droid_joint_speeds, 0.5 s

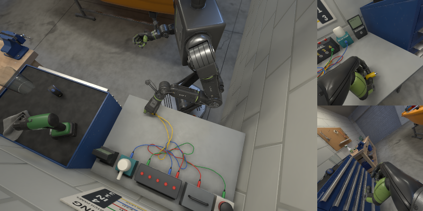R joints -40 12 0 136 -2 -20 91, 356 -189 142, 70 65 -29, 68 -73 -2, 15, tips 17 25 107, 17 68 107, 6 44 74, -10 40 66, -21 39 59. L joints -24 16 -9 132 -18 -78 72, 328 254 22, 21 -18 -96, -65 -76 -1, 2, tips 17 -34 106, 18 -57 107, 7 -45 63, -10 -42 56, -22 -42 51. Torso joints 474. Base. Camera 240 635 954, 2 -39 -92, -99 13 -7

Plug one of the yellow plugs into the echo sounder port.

[0.00, 0.00, 0.00, 0.00, 0.00, 0.00, 0.00, 0.84, 0.000, 0.000, 0.000, 0.000, 0.000, 0.000, 0.000, 0.000, 0.000, 0.000, 0.000, 0.000, 0.000, 0.000, 0.000, 0.21, -0.09, 0.20, -0.03, 0.08, -0.17, 0.38, 1.00, 0.000, 0.000, 0.000, 0.000, 0.000, 0.000, 0.000, 0.000, 0.000, 0.000, 0.000, 0.000, 0.000, 0.000, 0.000, 0.000, 0.000, 0.000, 0.000]
